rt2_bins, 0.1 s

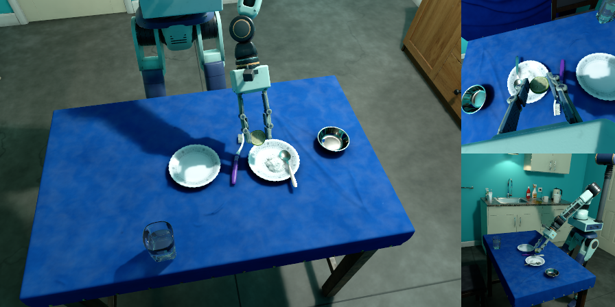R 582 186 859, 64 5 -76, 9 -100 1, 45. Camera 1176 15 1609, -58 9 -81, 17 99 -1

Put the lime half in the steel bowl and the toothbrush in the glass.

0 127 146 128 129 127 133 174
